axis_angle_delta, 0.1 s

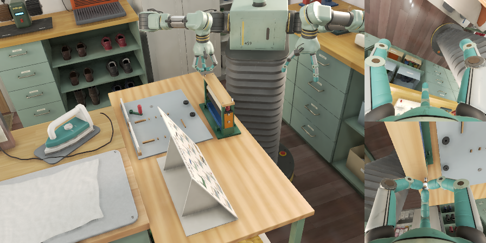R 341 -225 1105, 0 1 -100, -22 -98 -1, 12, tips 0 -14 132, 12 7 132, -12 7 132. L 400 210 1154, 0 0 -100, 0 -100 0, 142, tips 0 82 147, 71 -41 147, -71 -41 147. Base. Camera 1751 65 1875, -77 -23 -59, -23 97 -9

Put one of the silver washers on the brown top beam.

right position: 0.0 -0.1 -0.2; rotation: -0.92 -0.34 0.18 0.2; gripper: 0.0; thumb: 0.0 0.3 -0.2; index: -0.4 -0.2 -0.3; middle: 0.4 -0.2 -0.2
left position: 0.0 0.0 0.0
base: 0.0 0.0 0.0
